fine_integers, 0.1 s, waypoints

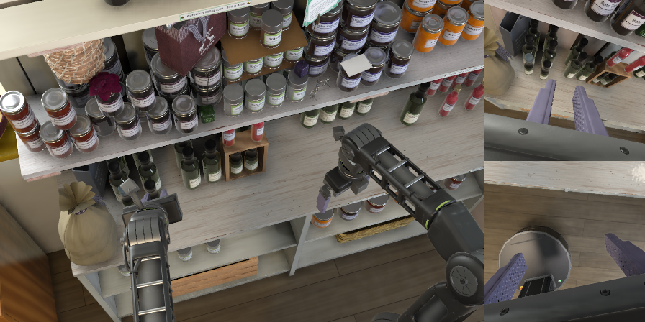R 398 -342 352, 0 0 -100, 0 -100 0, 110. L 586 46 470, 55 -29 -78, -33 -94 11, 26. Camera 59 194 1712, 36 -26 -90, -56 -83 1
39848,-34152,35245,-31387,-20,-66,11000,58644,4586,47000,27450,-4209,9144,2621

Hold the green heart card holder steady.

35441,-38380,34680,-31411,-9,5,11000,60071,-215,49562,25615,-5271,11564,2621
